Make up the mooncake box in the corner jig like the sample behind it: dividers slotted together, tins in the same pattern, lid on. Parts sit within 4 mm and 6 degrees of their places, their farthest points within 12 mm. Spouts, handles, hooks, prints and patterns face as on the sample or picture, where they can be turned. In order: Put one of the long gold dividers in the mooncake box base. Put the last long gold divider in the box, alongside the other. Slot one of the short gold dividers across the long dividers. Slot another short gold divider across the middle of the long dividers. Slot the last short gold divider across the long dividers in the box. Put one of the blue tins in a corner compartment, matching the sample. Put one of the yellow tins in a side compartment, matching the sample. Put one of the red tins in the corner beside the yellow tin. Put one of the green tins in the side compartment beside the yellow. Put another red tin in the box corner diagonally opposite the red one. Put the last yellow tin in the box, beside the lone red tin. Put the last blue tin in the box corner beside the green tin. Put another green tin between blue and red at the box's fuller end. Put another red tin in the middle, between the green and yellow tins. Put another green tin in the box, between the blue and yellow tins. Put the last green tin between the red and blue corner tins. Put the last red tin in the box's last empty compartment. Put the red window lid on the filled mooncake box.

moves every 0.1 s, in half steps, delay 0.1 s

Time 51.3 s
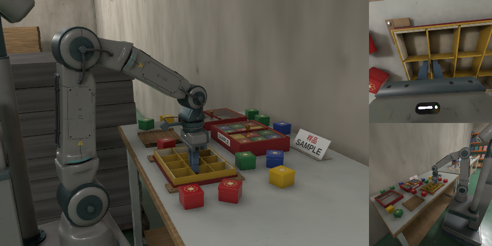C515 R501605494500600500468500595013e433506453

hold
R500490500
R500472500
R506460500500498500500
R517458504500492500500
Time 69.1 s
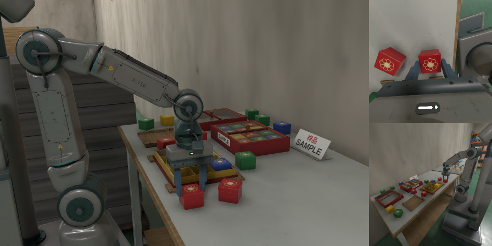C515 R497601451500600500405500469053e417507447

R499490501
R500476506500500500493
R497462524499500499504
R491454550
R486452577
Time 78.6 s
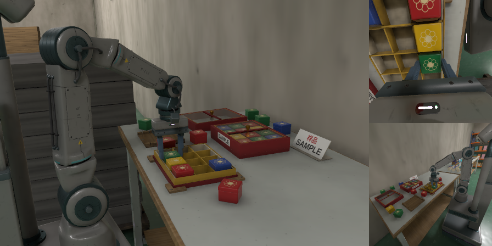C515 R482600512499600500405499468053e427506453

R500502500500502500510
hold
R500502500500500500500
hold
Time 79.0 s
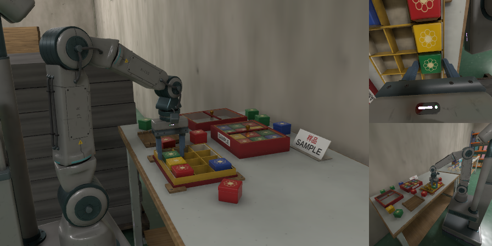C515 R482600512499600500405499469063e427506453

R500490500
R500474500
R498464510500498500500
R495464531500494500500
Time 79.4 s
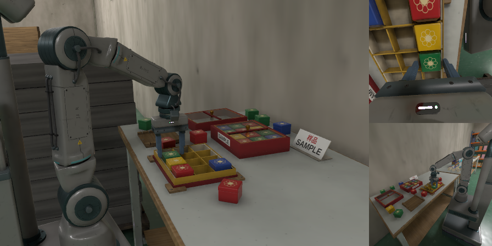C515 R482596513499600500405499468063e426506453

R491472562500490500507
R486480587500486500500
R483486601500484500500
R482492607500482500500
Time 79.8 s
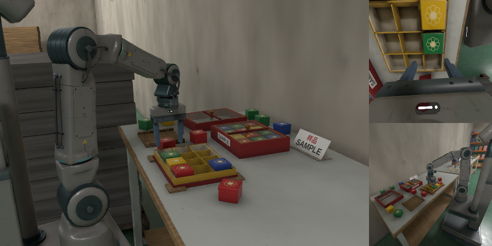C515 R480591529499600500408499460070e434507459

R483498604501482499500
R484504600501482499500
R487508581501486499500
R490514557500490500500
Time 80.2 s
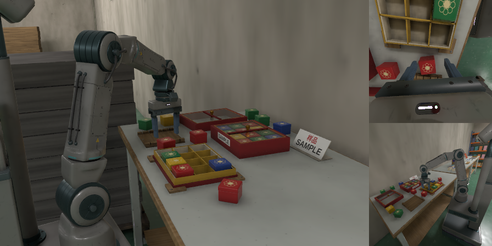C515 R477592548500600500414500449070e445510470

R495512531
R498506513
hold
hold
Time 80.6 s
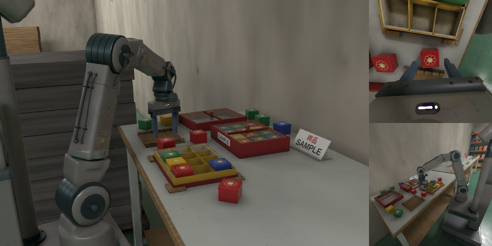C515 R476593553500600500415500447070e447511473

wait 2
R501514501
R501528504
R500536503
R499530501
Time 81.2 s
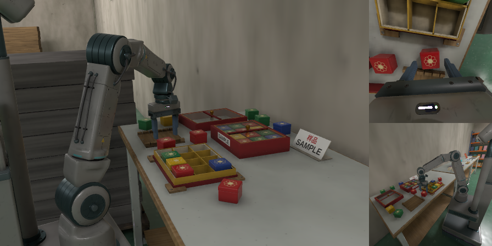C515 R476597553500600500415500447070e449512474

R500520500
R501512501
hold
hold
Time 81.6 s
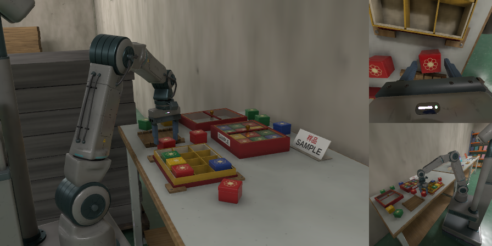C515 R476601553500600500415500447070e449512475

R499500499500500500478
hold
hold
hold
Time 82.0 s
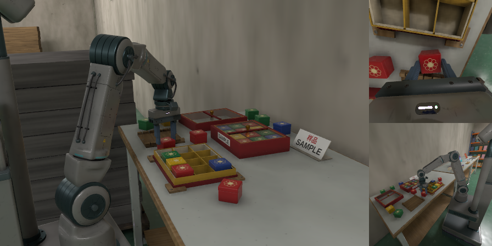C515 R476601553500600500415500447053e449512475

R501496499
R501478499501500499493
R506460498501502499504
R526446485500506500500
R553446472500512500500
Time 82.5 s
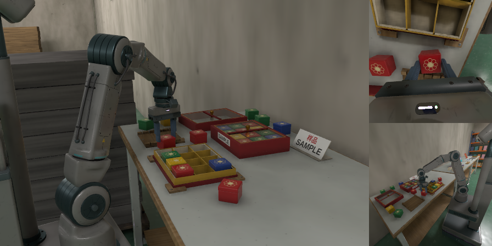C515 R477596553501600500415501448053e448511473

R579456457501518501500
R594472449500520500500
R600486446500520500500
R592498450500520500500
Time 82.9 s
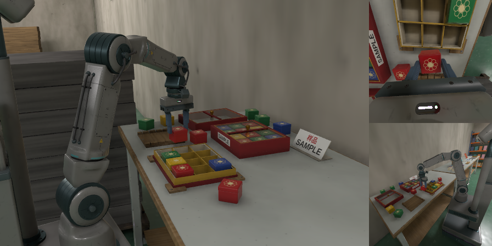C515 R493588544500600500409500459053e450511469

R570506462500516500500
R547512474499510499500
R522510489499506499500
hold
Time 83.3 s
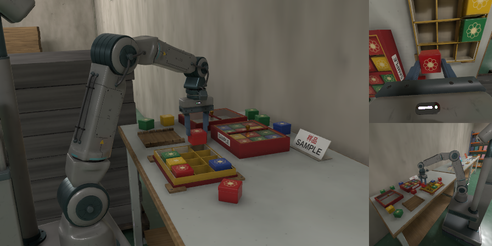C515 R506589536500600500405500468053e453512469

R501500499500500500500
hold
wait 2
R499512499
R499526499500498503500
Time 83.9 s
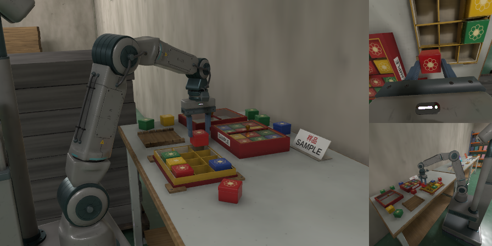C515 R507590536500600500405500469053e453512469

R500536500
R501536501
R500534500
R499530499
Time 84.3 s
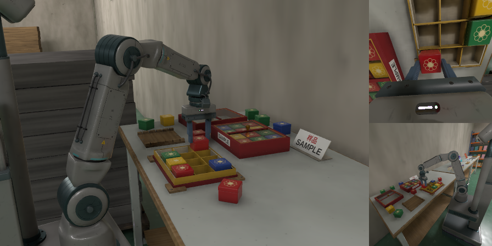C515 R507597536499600500405499468053e455513470

R500518500
hold
hold
R500502500500500500510
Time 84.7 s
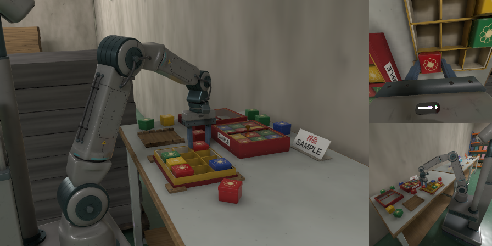C515 R507600536499600500405499468053e456513470

hold
hold
hold
R500496500
R500482500
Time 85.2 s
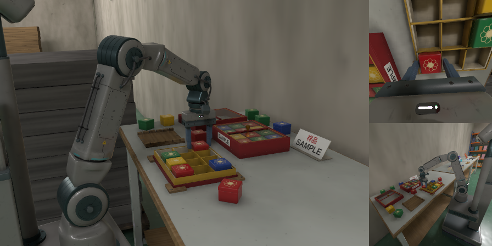C515 R506600536499600500405499468063e456513470

R500466500
R500444500
R500432500501500499507
R500440500
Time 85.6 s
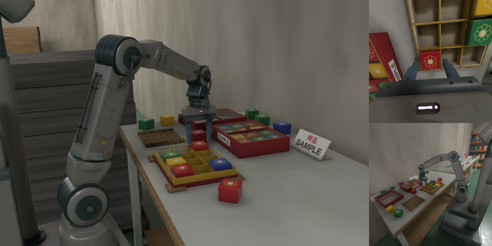C515 R507592536499600500405499468067e454512469

R500458500
R501480499
hold
hold
